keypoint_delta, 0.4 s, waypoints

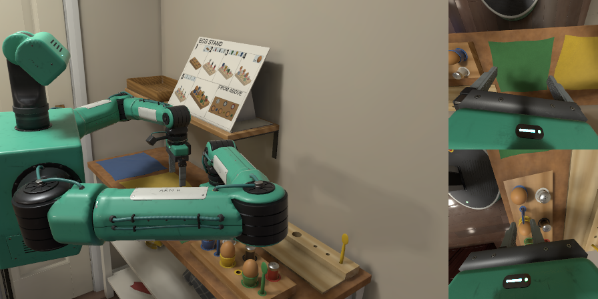R 5 590 979, 0 100 0, 81 0 59, 30. L -143 562 1217, 0 100 0, -39 0 92, 110. Base. Camera 741, 1 35 93, 100 -3 0

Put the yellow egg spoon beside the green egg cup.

R554482496494500499501500505 L500500500500500499500500499
